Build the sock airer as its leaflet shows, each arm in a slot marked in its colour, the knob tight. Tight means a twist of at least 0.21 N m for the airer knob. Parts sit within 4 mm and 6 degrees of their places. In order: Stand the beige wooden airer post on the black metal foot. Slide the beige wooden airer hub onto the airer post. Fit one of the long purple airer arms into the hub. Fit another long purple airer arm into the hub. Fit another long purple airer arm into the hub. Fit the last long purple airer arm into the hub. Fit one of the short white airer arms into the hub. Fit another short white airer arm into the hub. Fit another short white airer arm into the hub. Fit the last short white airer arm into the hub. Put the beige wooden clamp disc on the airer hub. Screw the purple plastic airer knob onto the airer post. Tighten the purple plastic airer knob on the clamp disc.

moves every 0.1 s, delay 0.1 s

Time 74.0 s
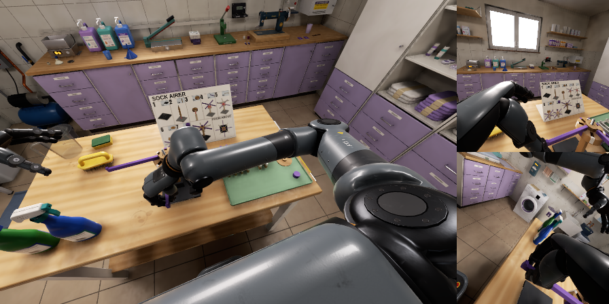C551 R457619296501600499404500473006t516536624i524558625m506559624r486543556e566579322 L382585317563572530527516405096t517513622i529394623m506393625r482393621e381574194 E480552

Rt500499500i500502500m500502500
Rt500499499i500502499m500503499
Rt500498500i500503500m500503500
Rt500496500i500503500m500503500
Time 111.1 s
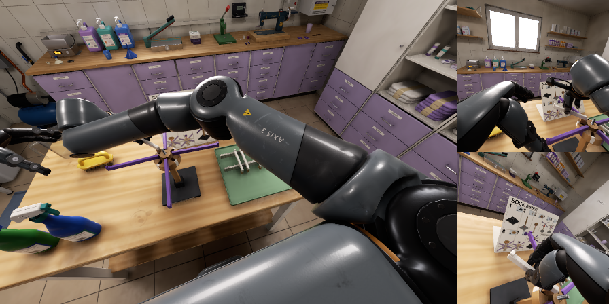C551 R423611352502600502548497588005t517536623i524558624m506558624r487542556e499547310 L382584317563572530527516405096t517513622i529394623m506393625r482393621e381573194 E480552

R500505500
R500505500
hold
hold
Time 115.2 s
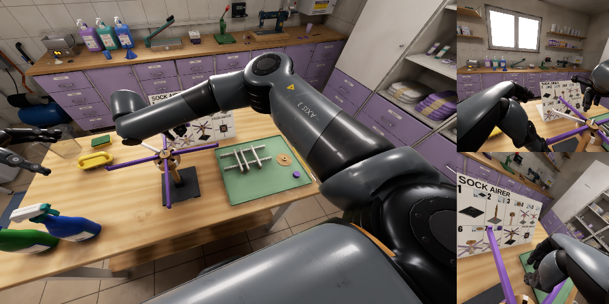C551 R457615361502600500566499575016t517531624i525563625m506563625r487540566e528545327 L382585317563572530527516405096t517513622i529394623m506393625r482393621e381573194 E480552

R548522511500510500500e533503508
R548523511500510500500
R548522511500510500500
R547522511500509500500
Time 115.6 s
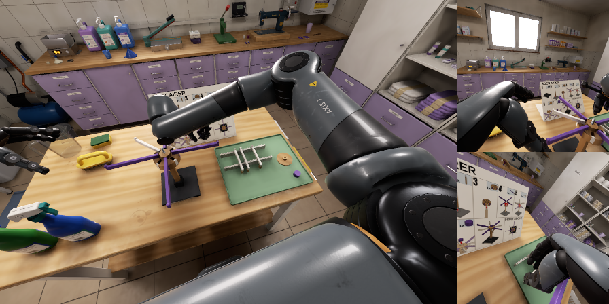C551 R477623365501600500577499564016t517531624i525563625m506563625r487540566e542545330 L382583317563572530527516405096t517513622i529394623m506393625r482393621e381573194 E480552

R548523511499509500500
R548523511499510500500e528505501
R547522511500510500500
R547522510501509500500
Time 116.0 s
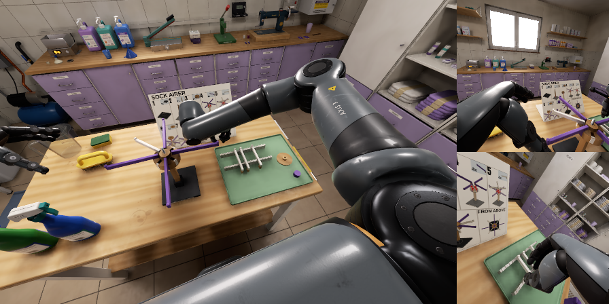C551 R498635370501600499585500553016t517531624i525563625m506563625r487540566e555549330 L382584317563572530527516405096t517513622i529394623m506393625r482393621e381573194 E480552

R548524510500509500500
R547523511500510500500e523505496
R547522511500510500500
R546521511500509500500
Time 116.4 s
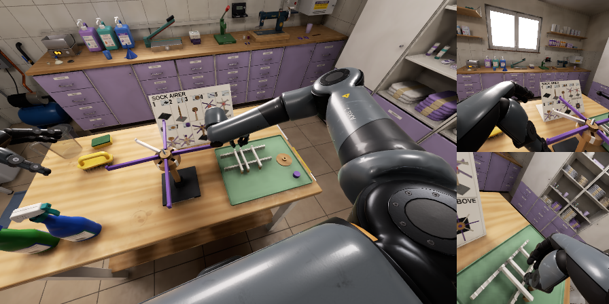C551 R518645374500600499592500540016t517531624i525563625m506563625r487540566e566553329 L382585317563572530527516405096t517513622i529394623m506393625r482393621e381573194 E480552

R546522510500509500500
R539521508500508500500
R528520506500506500500
R516519504
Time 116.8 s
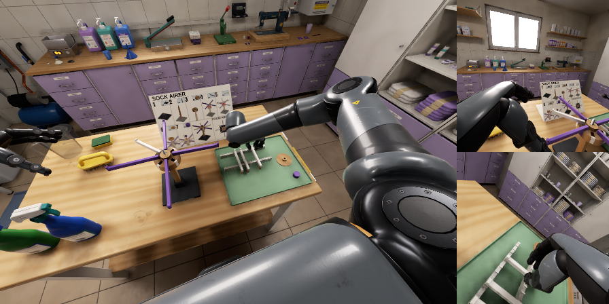C551 R537655378500600499596500528016t517531624i525563625m506563625r487540566e572557326 L382585317563572530527516405096t517513622i529394623m506393625r482393621e381574194 E480552

R506518501e495508501
R501514500501501500500
hold
R500501500500500500500
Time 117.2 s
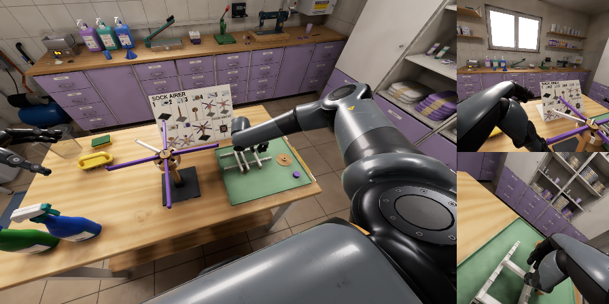C551 R539661378500600499596500526016t517531624i525563625m506563625r487540566e571560326 L382585317563572530527516405096t517513622i529394623m506393625r482393621e381573194 E480552

hold
hold
hold
hold
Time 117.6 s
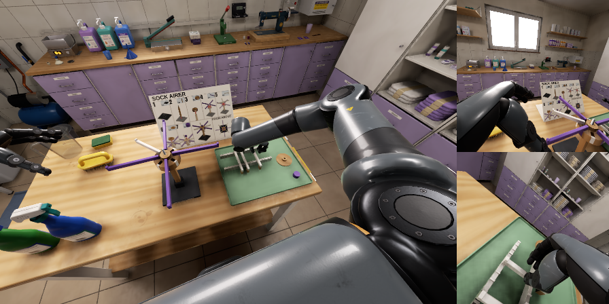C551 R539661378500600499596500527016t517531624i525563625m506563625r487540566e571560327 L382585317563572530527516405096t517513622i529394623m506393625r482393621e381573194 E480552

R501505500501500500500
R502510499
R502513499
R501512500
R500511500
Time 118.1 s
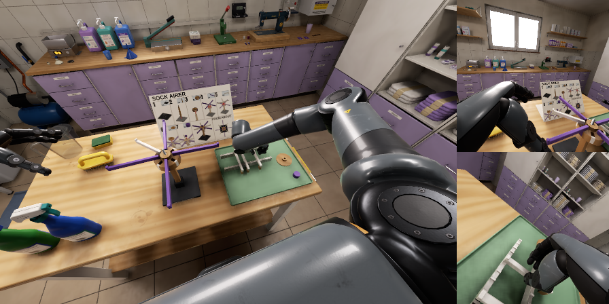C551 R540665378500600500596500527016t517531624i525563625m506563625r487540566e570563326 L382585317563572530527516405096t517513622i529394623m506393625r482393621e381573194 E480552

R500509500
R500505500
hold
hold
